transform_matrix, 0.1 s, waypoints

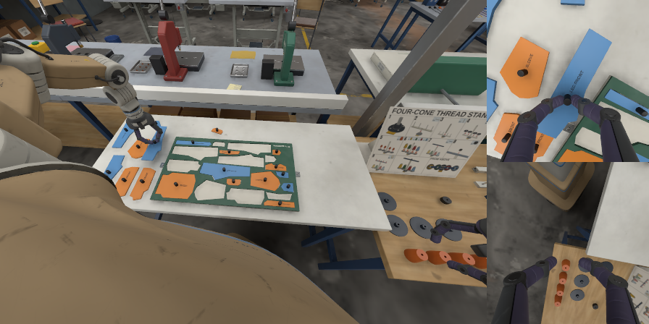R 328 -356 181, 0 0 -100, 84 54 0, 34, tips 0 -26 146, 0 25 146. L 318 610 56, 1 0 -100, 81 -59 0, 8, tips 0 12 146, 0 -13 146. Base. Head 28 56. Camera 80 35 601, 49 26 -83, 47 -88 0
right matrix: -0.539 0.842 -0.002 0.328 0.842 0.539 0.003 -0.356 0.004 0.000 -1.000 0.181; gripper: 0.034; thumb: 0.000 -0.026 0.146; index: 0.000 0.025 0.146
left matrix: 0.591 0.807 0.006 0.318 0.807 -0.591 0.002 0.610 0.005 0.004 -1.000 0.056; gripper: 0.008; thumb: 0.000 0.012 0.146; index: 0.000 -0.013 0.146
base: 0.000 0.000 0.000
head: 0.488 0.978

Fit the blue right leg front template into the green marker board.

right matrix: -0.541 0.841 -0.004 0.329 0.841 0.541 -0.001 -0.357 0.002 -0.004 -1.000 0.180; thumb: 0.000 -0.025 0.146; index: 0.000 0.026 0.146
left matrix: 0.447 0.894 -0.003 0.330 0.894 -0.447 -0.003 0.570 -0.005 -0.001 -1.000 0.073; gripper: 0.000; thumb: 0.000 0.002 0.142; index: 0.000 0.004 0.139
